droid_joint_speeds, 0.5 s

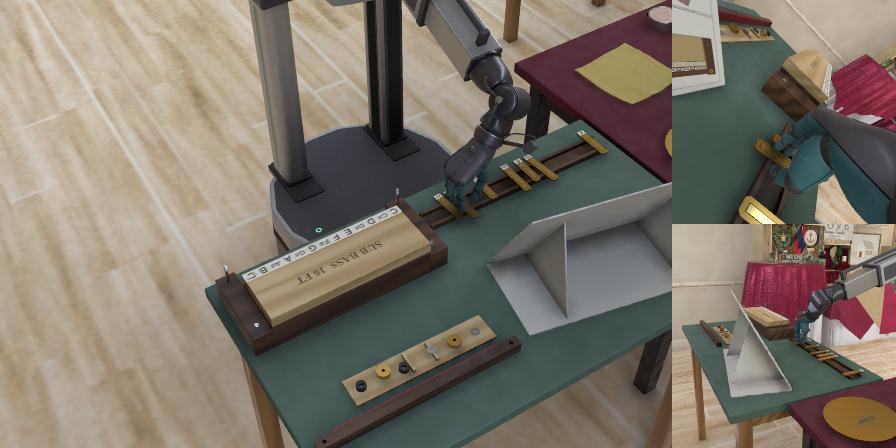R joints 1 70 150 -39 -72 98, 663 -119 32, -1 0 -100, 7 -100 0, 20, tips 15 30 122, 24 65 123, 6 65 123, -9 32 78, -19 32 70. Torso joints 696. Base. Camera 1743 -938 1334, -64 30 -71, 48 87 -7

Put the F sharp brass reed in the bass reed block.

[0.00, -0.04, -0.018, -0.01, 0.04, 0.03, 0.78, 0.000, 0.000, 0.000, 0.000, 0.000, 0.000, 0.000, 0.000, 0.000, 0.000, 0.000, 0.000, 0.000, 0.000, 0.000, 0.000, 0.000, 0.000, 0.000]
